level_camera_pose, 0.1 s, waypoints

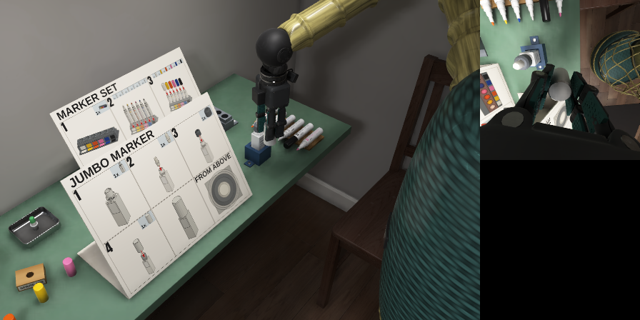R 77 773 1012, 0 100 0, 45 0 -89, 31. Camera 933, 0 66 75, 100 0 0
R519693503500600500545500411031

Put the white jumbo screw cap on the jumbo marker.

R519690505500600500577500437000
